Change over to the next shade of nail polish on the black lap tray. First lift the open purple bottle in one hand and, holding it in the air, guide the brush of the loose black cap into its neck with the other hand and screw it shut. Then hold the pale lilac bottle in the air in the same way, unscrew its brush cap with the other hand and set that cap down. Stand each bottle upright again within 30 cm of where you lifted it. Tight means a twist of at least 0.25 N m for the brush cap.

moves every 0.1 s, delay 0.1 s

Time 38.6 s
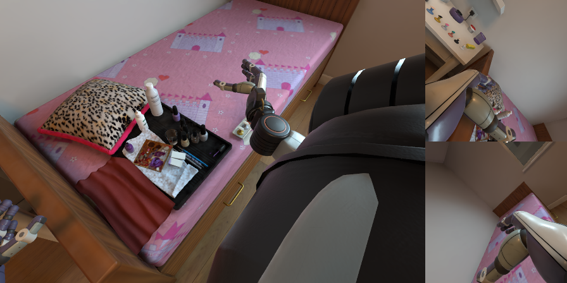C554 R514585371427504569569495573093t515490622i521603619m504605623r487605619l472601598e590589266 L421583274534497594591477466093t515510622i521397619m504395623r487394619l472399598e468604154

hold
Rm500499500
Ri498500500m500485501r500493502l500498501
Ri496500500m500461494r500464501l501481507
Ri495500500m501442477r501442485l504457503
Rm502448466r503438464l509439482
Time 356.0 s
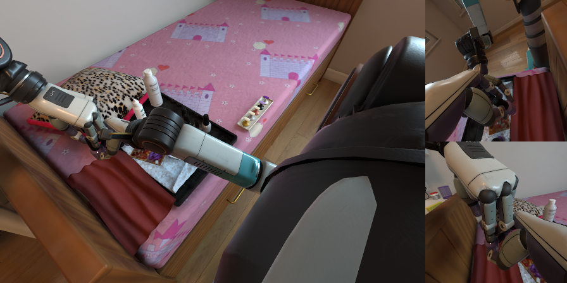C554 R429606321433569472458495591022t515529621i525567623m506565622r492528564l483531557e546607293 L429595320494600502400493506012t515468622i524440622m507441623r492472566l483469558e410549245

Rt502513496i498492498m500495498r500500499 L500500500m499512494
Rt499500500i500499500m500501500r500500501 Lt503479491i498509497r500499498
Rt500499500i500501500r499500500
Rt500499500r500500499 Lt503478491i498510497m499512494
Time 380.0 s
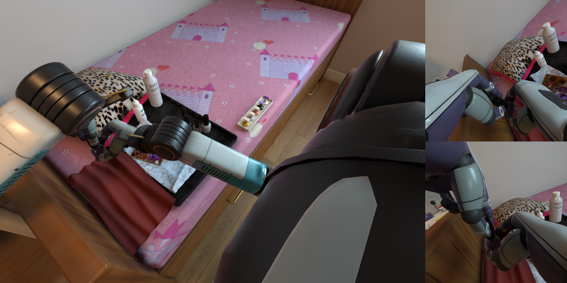C554 R428607321423554467458495591023t515528621i523566623m506566623r492529564l483531556e551607290 L429593321491600499575507434013t515467622i524439623m506440622r492472564l483469557e408561235

hold
hold
hold
hold
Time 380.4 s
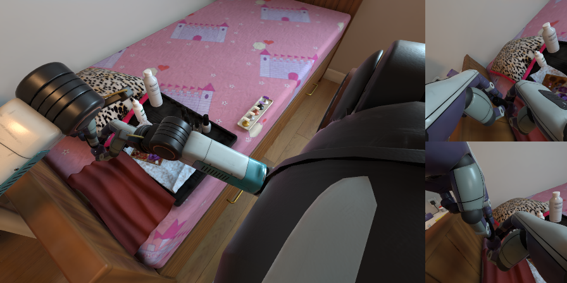C554 R428607321423554467458495591023t515528621i523566623m506566623r492529564l483531556e551607290 L429593321491600499575507434013t515467622i524439623m506440622r492472564l483469557e408561235

hold
hold
hold
Lt501485495i498509498
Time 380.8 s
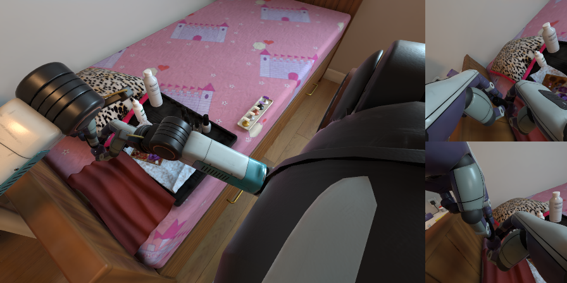C554 R428607321423554467458495591023t515528621i523566623m506566623r492529564l483531556e551607290 L429593321491600499575507434013t515467622i524439623m506440622r492472564l483469557e408561235

hold
hold
hold
Rt502524491i499484496m499488495
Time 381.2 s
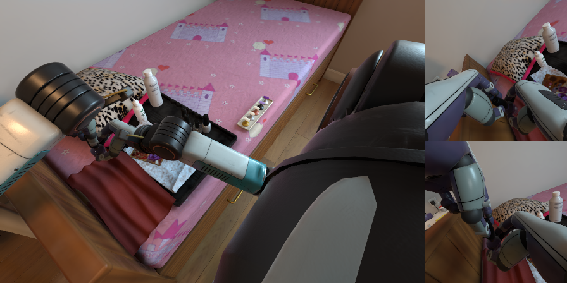C554 R428607321423554467458495591023t515528621i523566623m506566623r492529564l483531556e551607290 L429593321491600499575507434013t514467622i523439623m506440622r492472564l483469557e408561235

hold
hold
hold
hold
